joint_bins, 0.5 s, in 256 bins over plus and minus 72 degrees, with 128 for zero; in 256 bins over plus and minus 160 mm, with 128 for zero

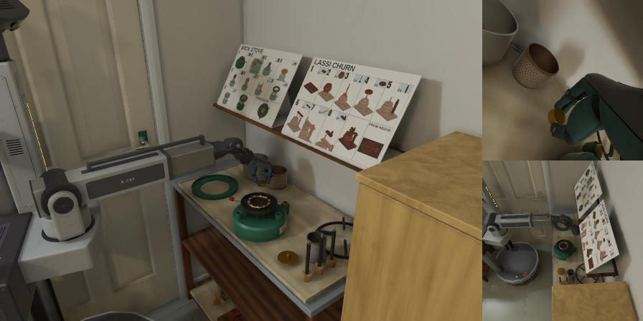R joints -13 90 155 -18 -49 15, 801 143 100, 12 -13 -98, 99 5 11, 22, tips 13 23 122, 24 59 122, 7 60 124, -8 29 64, -17 31 56. Torso joints 589. Base. Camera 290 -1097 845, 28 86 -43, 95 -33 -3

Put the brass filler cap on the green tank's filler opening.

142 130 126 173 129 63 20 128 128 128 128 128 128 128 128 128 128 128 128 128 128 128 128 128 128 128
